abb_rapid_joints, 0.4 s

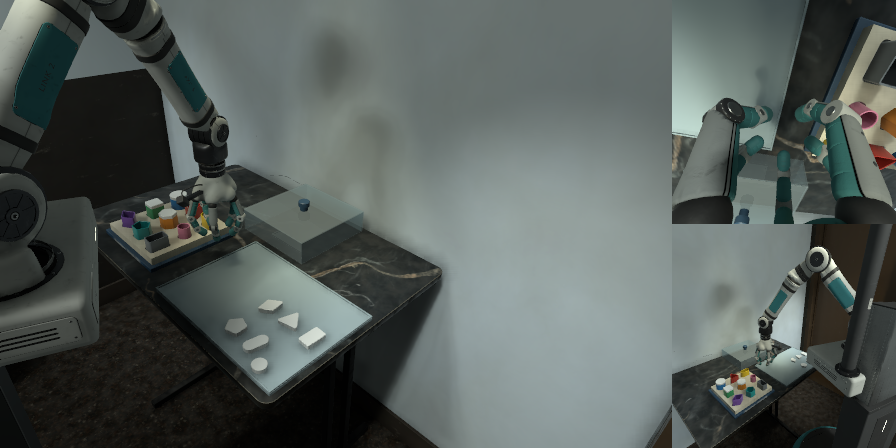R joints -43 34 113 1 32 -29, 411 337 847, 0 1 -100, 32 95 1, 54, tips 0 -35 146, 33 -11 146, 21 29 146, -21 28 146, -33 -11 146. Torso joints 681. Base. Camera 255 -662 1455, 37 77 -51, 91 -41 4
MoveAbsJ [-43.4,34.3,112.9,1.0,32.5,-28.8], vmax, fine, tool0;
g_MoveTo 54.1;
Set_thumb [0.0,-34.9,146.1];
Set_index [33.0,-10.8,146.3];
Set_middle [20.6,28.5,146.2];
Set_ring [-20.8,28.1,146.3];
Set_little [-33.3,-10.7,146.5];
Set_torso [681.3];
Set_base [0.0,0.0,0.0];

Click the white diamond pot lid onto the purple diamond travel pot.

MoveAbsJ [-32.5,30.9,120.8,0.2,28.1,-39.2], vmax, fine, tool0;
g_MoveTo 54.2;
Set_thumb [0.0,-35.0,146.1];
Set_index [33.2,-10.7,146.2];
Set_middle [20.5,28.7,146.2];
Set_ring [-20.4,27.5,146.2];
Set_little [-33.2,-10.5,146.4];
Set_base [0.0,0.2,0.0];
